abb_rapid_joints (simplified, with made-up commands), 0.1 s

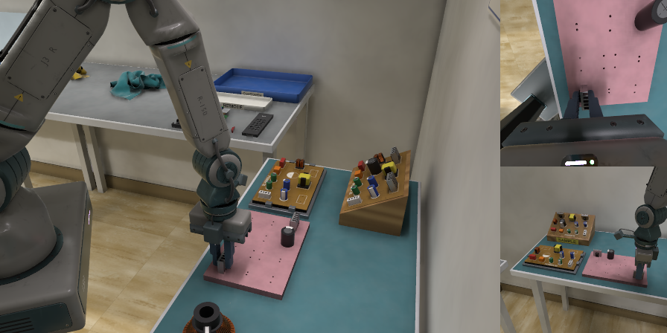R joints 9 35 8 132 -19 14 -38, 425 -15 35, 0 0 -100, 81 -59 0, 16. Torso joints 489. Camera 307 -649 616, 24 84 -49, 96 -28 -2
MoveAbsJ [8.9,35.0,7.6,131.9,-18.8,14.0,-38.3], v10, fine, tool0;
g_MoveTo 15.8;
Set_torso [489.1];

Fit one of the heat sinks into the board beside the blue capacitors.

MoveAbsJ [9.5,34.0,8.2,132.1,-18.6,14.8,-38.5], v40, fine, tool0;
g_MoveTo 0.0;
